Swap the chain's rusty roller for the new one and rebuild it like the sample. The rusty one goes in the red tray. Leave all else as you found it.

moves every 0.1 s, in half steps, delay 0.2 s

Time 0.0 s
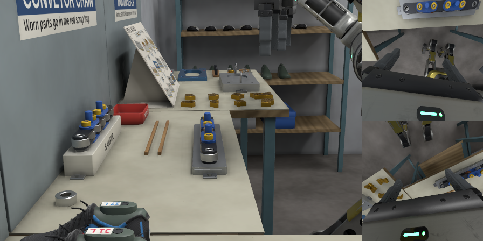C514 R563532539500600500468500405110e584490607 L542528480500600500531500595110e585488424

hold
B505500506
B517500520
B532501538
L496502499 B544502553
B550503560
R499500498 B550503559
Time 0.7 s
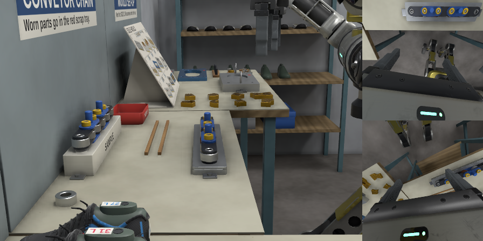C514 R551532536500600500478500402110e565490605 L536528474500600500522500598110e584488423

B542502551
L502500499 B529501536
B513500517
L502498501
hold
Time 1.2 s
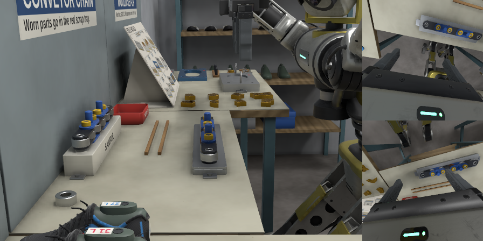C514 R531532527500600500494500400110e535490598 L526528464500600500506500600110e582488421

R501500502
hold
hold
hold
R498506492496508495460 L497506503501490498460
R495512483490516488460 L493514506503478497460
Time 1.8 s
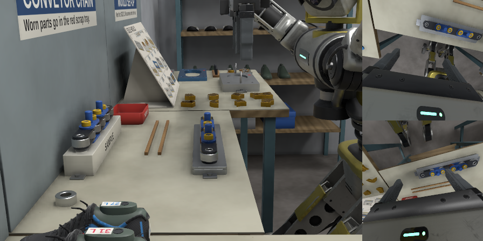C514 R532532528500600500493500400110e536490599 L527528465500600500507500600110e583488421

R488520474487522483460 L491524511505468495460
R486524466484526482460 L489530513507464494460
R485526463482528480460 L487534514507464494464
R485526463482528480461 L487534512507464494500
R485526463484528480500 L485532515506462492500
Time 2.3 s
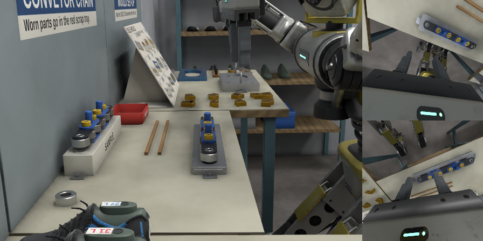C514 R530536522511599488475492403028e531496598 L525533467504600504482496598032e580487423

R485526463484528480500 L485532515506462492500
R483526463482528480500 L485534515507462494500
R483524463482528480500 L487534514507464494500
R483524463484526480500 L487532514507464494500
R483524463484526480500e488526503 L485532513507462494500e482508495
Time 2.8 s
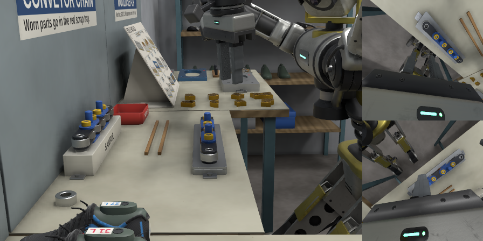C514 R525543512524592468449484415000e527504599 L521542471507599512449493586032e577485425

R483524463484528480500 L485532513507462494500e481512493
R481524464482528482500 L485532515507464494500
R481526464482528482500 L487532514507464494500
R481526464482528480500 L487534514507464494500
R481524464484526480500 L485534513507462494500
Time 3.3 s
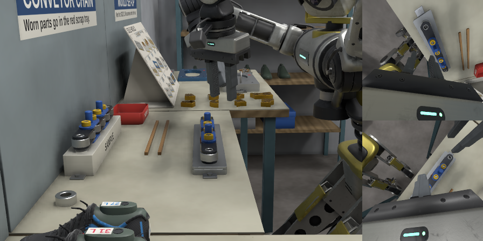C514 R520550502529580448427483434000e523513600 L517551475508598520423493564032e572486425

R482524466484526480500 L485534513507462494500e483506499
R482526466484528482500 L485532513507464494500e481514491
R482526466484528482500 L485532513507464494500e482512495
R480526466482528480500 L485532513507464494500
R481526468482528480500 L487532512507464494500
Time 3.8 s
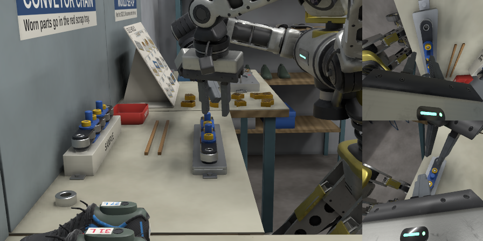C514 R515557492527566430410490457000e521522600 L513560478506596528406496534032e568488424

R485522475485524484500 L490528509505466495500
R489516484488520487500 L493520506503472495500
R494510493493512491500 L497510503503486497500
L501502502502496499500
L500500500
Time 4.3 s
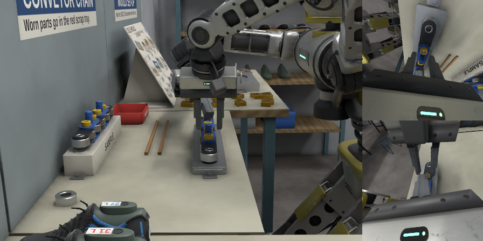C514 R511562486519552417402500478000e520529601 L511567481502594534400500505032e565487426

hold
R500502500 L500502500
R502514499 L500510500
R502526499 L500518500
R500532500 L500522500
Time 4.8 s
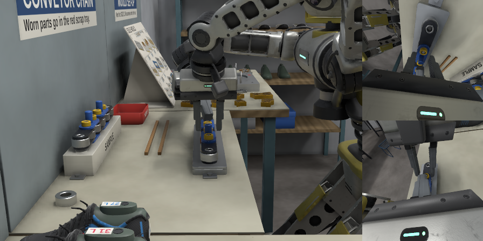C514 R511564486519552416402500478000e520530601 L511568481501594534400500504032e565488426

R501538502 L500518500
R501542504 L498510499
hold
L498502499
L498502499500500500468
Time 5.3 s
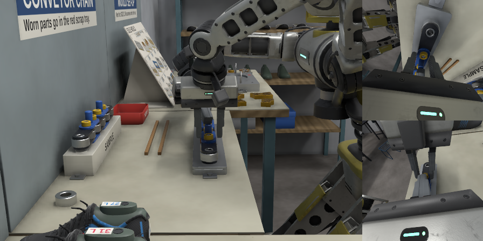C514 R511565486517548414402498479000e520533602 L511571481501594534400500504032e563488425

hold
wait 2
L499498498
L499490498
L499478498
L500464500
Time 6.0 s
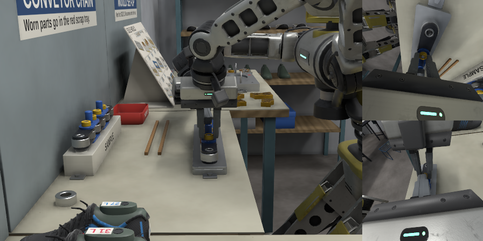C514 R511565486518547414402498479000e520534603 L511571481501594534400500504019e563488425

L499458498
L498480499
L496494499
hold
L498502499
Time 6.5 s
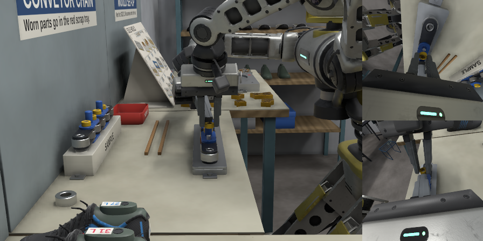C514 R511565486518547414402498479000e520534603 L511565481501594534400500504019e566487425

hold
hold
L495504497
hold
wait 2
R504516501 L479508498
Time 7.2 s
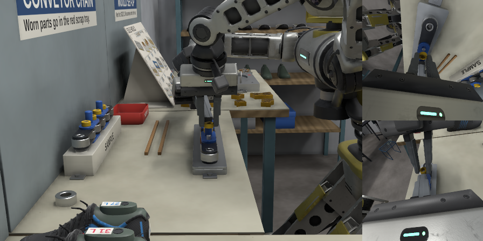C514 R511565486518547414402498479000e520534603 L511565481501594534400500504019e566487425

R505492509 L460518497
R503474539 L449530496e451522502
R503464576 L449538498e447526503
R502480601 L451546497
R502500603e532508591 L456548498
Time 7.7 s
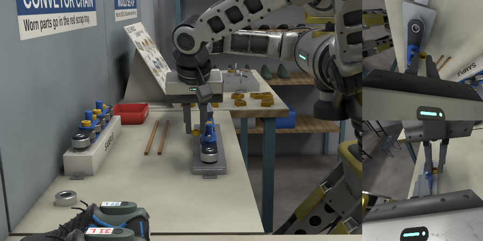C514 R512560494518551416402500479000e522529610 L501571480502594534400500504019e557491426

R503514582500498500500e528514571 L470544498
R503518555e522514548 L483536499
R502516529 L494530500
L498526501
L500518500
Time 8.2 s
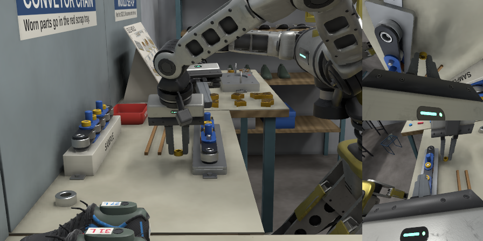C514 R512562513519551416402500478000e529532626 L494581480501594534400500504019e548495429

L502512499500498500513
L502506499
hold
L500502500
L500498500
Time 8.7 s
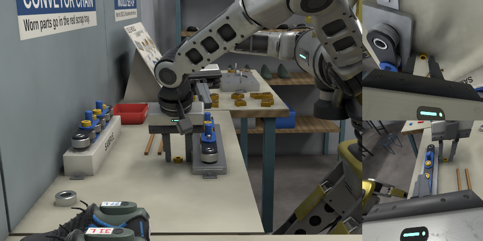C514 R512562513519551416402500478000e529532626 L494584480501594534400500504032e547496429

L500486500
L501472504
L509454518e517492495
L521440536e522486496
L535438559e520482503
L547446576e511480509
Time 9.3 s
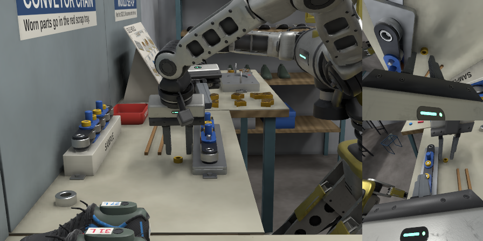C514 R512563513519551416402500478000e529532626 L496577483501594534400500504032e550494428

L554460587e501488510
L554472587e489498512
L543492569e480506510
L530508548e479508508
L515510525e485508504
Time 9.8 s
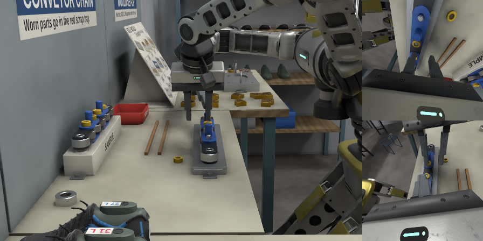C514 R512563513519551416402500478000e529532626 L509565503501594534400500504032e550491431

Le494504502
hold
hold
hold
hold
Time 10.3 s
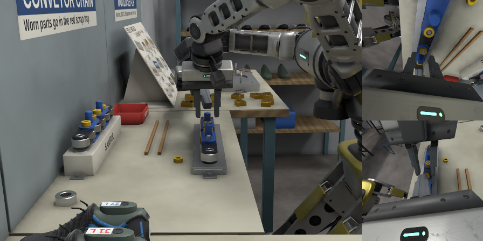C514 R512562513519551416402500478000e529532626 L511567507501594534400500504032e548492431

L502500499
hold
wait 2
R500514500 L499512502499502498500
R500528500 L499522502e484514501
R500536500 L501526502e484520496
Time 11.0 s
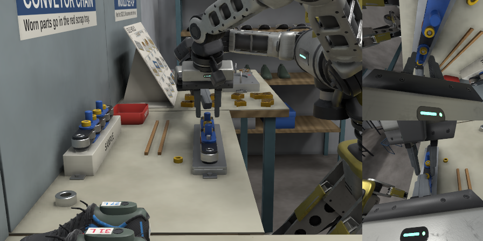C514 R512563513519551416402500478000e528532626 L512567507502594534400500504032e548492432

R502538501502500499500 L500518500e490518493
R502542501 L498510501e495510495
hold
L498502499
R505542503 L498500499500500500468
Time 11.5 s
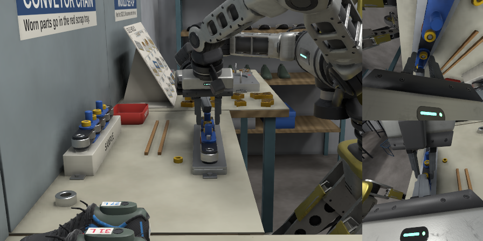C514 R512565512517548414402498479000e529535626 L512571508502594534400501504032e545495431

hold
hold
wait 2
L498490501
L500480500
L498466501
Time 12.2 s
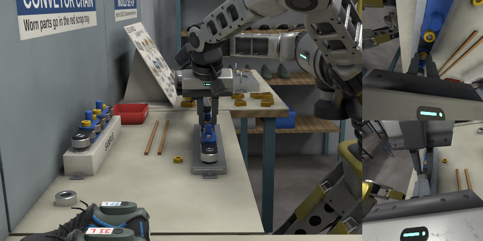C514 R512565512518547414402498479000e529536627 L512571508502594534400500504019e545495431

R504538501 L495464497
R502516501 L481478485
R502492501512500499500 L465492471
R502478501519502501500 L453506459
R501468504524506504500 L450514456
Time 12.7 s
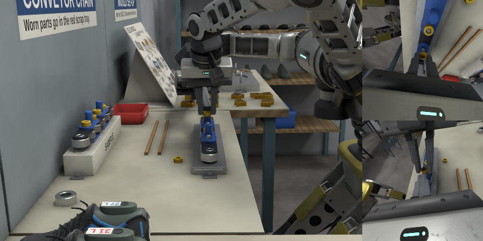C514 R512565513518549415402499479000e529534626 L509565506502594534400500504019e548495429

R500470508530510504500 L449518454
R501476510532512503532 L449522454
R502484514534512503500 L449524454
R503496518534512503500 L450526456
R501514516535512505500e513434467 L450528456
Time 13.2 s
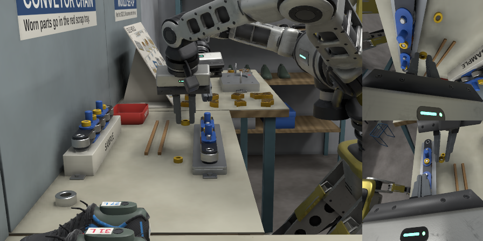C514 R513558515511569428401502486030e530513622 L496569494502594534400501505019e545501427

R499530513535512505500e511440459 L450528456
R499536511534514503500 L453530457
R498536509532514503500 L456532461
R498530509530510504500 L464530469
R498522507524508504500 L475524478
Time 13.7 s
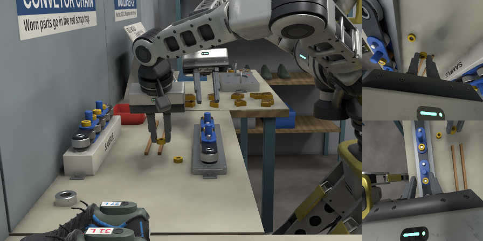C514 R513563518502588452400502499032e533499611 L483576483502594534400501505019e540507427

R499512504515506502500 L489514491
hold
R500500500 L500500500
hold
L500502500
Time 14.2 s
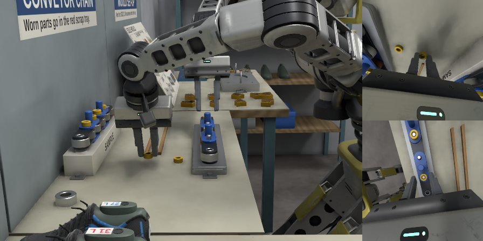C514 R513567520498594466400500505032e533495605 L478580479502594534400501504019e538509427

L501512502
L502520501
L502520499501500502500
L500512500501500502513
L500506500
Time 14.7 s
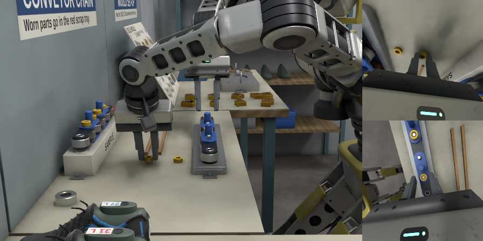C514 R512567520498594466400500505032e533495605 L479583479502594534400500505019e538510427

hold
hold
L500498500
L500486500
L501472502502500499468
L516462518510502497500
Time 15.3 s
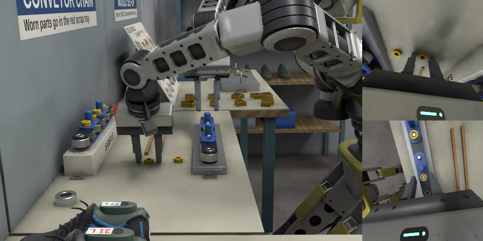C514 R512567519498594466400500505032e533496605 L479584479501594534400500504032e538510427

L533460536518506497500
L546458551526510497500
L554460559532512495500
L558464565534514495500
L560466566534514495500
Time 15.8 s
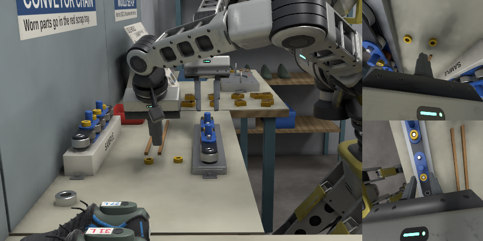C514 R513567519498594466400500505032e533496605 L486573487506588547400501510000e543510423

L560468566536512494500e515510485
L560468564536512494500e513512486
L562472564534514495500e506510492
L560476564534512495500e503510495
L548486553529510494500e499510496
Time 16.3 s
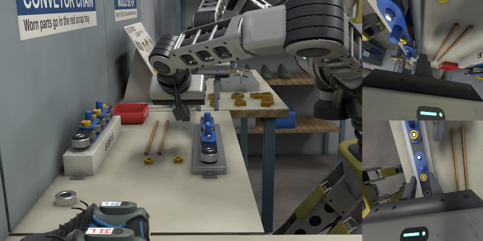C514 R512567520498594466400500505032e533495605 L502565504517568571402501522000e546513419

L535494536524508495500e496510499
L518498518516506498500e498506499
hold
hold
hold
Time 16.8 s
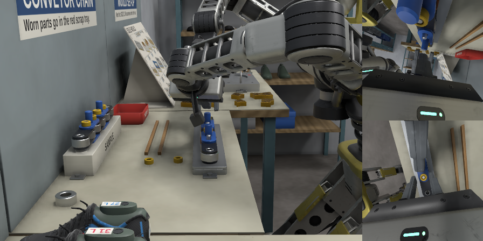C514 R512567519498594466400500505032e533495605 L512562514525552582405500530000e546515418

R499512498 L500514500e497496503
R498524499 L502528499e492492509
R499526498500498500500 L502532499e490494509
R500518500 L502530499e491498507
R500512500 L499534498
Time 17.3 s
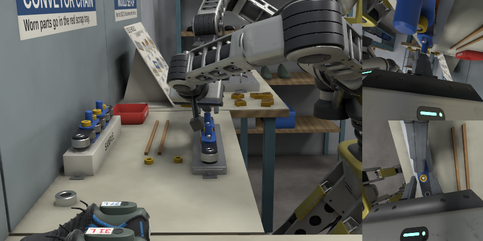C514 R512570519498594466400500504032e532497604 L512564515525551582405499530000e545513419

hold
hold
R498500499500500500468 L503534497
hold
hold
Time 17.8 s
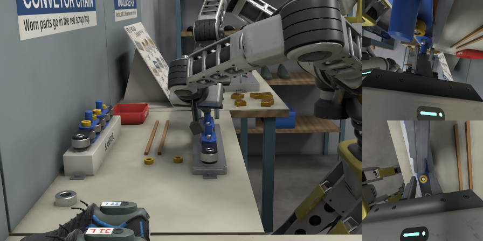C514 R513572519498594466400500504032e531497604 L512564515525549584404498529000e545514419

hold
R499498498
R499490498499500498500
R499478498
R499464498
R495468504 L501530498
R479484521 L501510498
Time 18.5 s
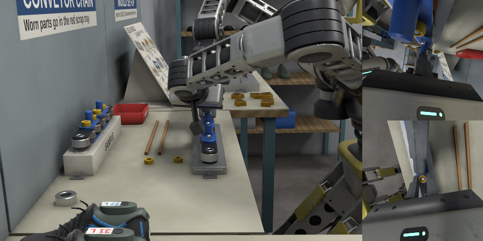C514 R513569519499594466400500504019e532496604 L512564515525548584404498529000e545514419

R465502539 L502488491
R457524552 L500472463
R454538557 L500466425
R453548555 L499482401
R457552552 L498500397
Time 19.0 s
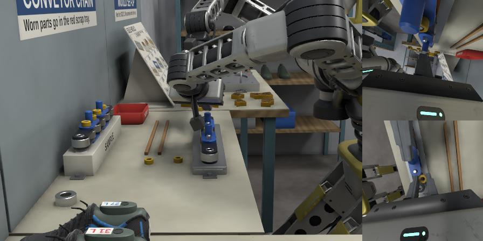C514 R506569528499594465400500504019e532501613 L512561509525551582404500530000e551513416

R468548540 L499514417
R480538526 L500518442
R491522511 L500514471
R497508503
hold
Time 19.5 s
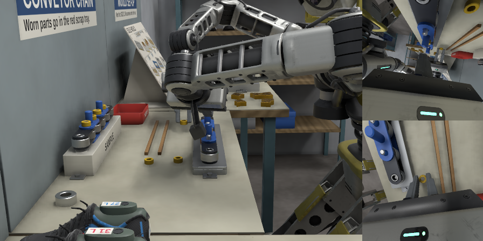C514 R497580539499594466400500504019e531508618 L511562488525551582404500529000e560520410

hold
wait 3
R502500499
hold
hold
hold
